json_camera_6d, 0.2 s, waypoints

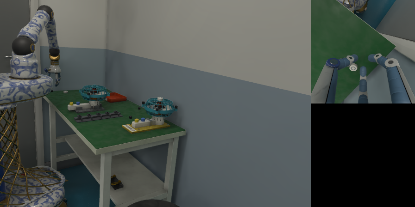R -778 -151 1882, -10 96 27, -63 -26 73, 29, tips 0 -23 147, 19 11 147, -20 11 146. Base. Camera 509, 9 -96 -27
{"arm": {"position": [-0.778, -0.151, 1.882], "rotation": [-0.767, 0.098, -0.633, -0.634, -0.264, 0.727], "gripper": 0.029, "thumb": [0.000, -0.023, 0.147], "index": [0.019, 0.011, 0.147], "middle": [-0.020, 0.011, 0.146]}, "base": [0.000, 0.000, 0.000]}

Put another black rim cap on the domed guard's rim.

{"arm": {"position": [-0.807, -0.139, 1.898], "rotation": [-0.676, 0.137, -0.724, -0.731, -0.250, 0.635], "gripper": 0.030, "thumb": [0.000, -0.022, 0.147], "index": [0.020, 0.011, 0.147], "middle": [-0.019, 0.011, 0.146]}, "base": [0.000, 0.000, 0.000]}
